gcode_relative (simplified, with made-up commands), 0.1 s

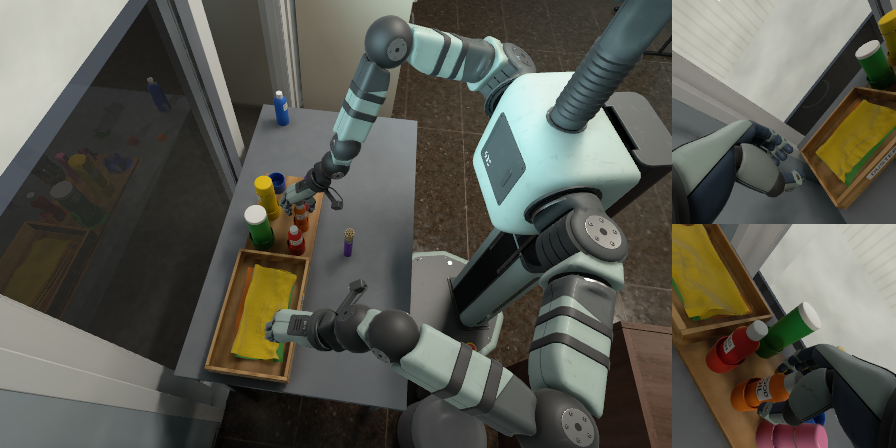R 550 -92 91, 0 -1 -100, 100 3 0, 45, tips 12 11 104, 17 68 105, 3 68 106, -10 66 103. L 563 277 257, 13 -5 -99, -96 25 -14, 24, tips 12 -21 104, 17 -58 105, 3 -58 105, -10 -58 102. Base. Camera 500 461 971, -5 -50 -87, -100 7 1

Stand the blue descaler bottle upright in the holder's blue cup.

T1 G91 G1 X-0.1 Y0.3 Z2.1 A0.0 B0.0 C0.0 S44.7
T2 G91 G1 X0.0 Y0.0 Z0.0 A0.0 B0.0 C0.0 S24.9
